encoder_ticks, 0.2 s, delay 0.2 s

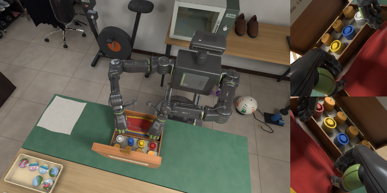R joints 88 76 -79 101 92 -71 4, 464 -370 822, -17 -1 -99, 91 38 -16, 19, tips 15 30 124, 21 64 125, 4 64 126, -12 64 121, -27 65 110. L joints 100 -9 -93 79 70 -75 74, 461 -191 826, -8 -1 -100, -95 31 8, 19, tips 15 -30 124, 21 -64 125, 4 -63 125, -13 -64 122, -27 -65 109. Torso joints 229. Base. Camera 862 -153 1864, -53 -12 -84, -24 97 1
3046,2915,1149,3198,3099,1245,2089,19,15,30,124,21,64,125,4,64,126,-12,64,121,-27,65,110,3186,1948,986,2943,2843,1197,2893,19,15,-30,124,21,-64,125,4,-63,125,-13,-64,122,-27,-65,109,229,0,0,2048

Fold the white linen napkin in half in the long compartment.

3069,2918,1181,3203,3092,1248,2090,19,15,29,124,21,64,125,4,63,126,-12,64,121,-27,65,110,3221,1950,1014,2934,2853,1173,2872,19,14,-30,124,22,-64,125,4,-63,125,-13,-63,121,-27,-66,109,229,0,0,2048
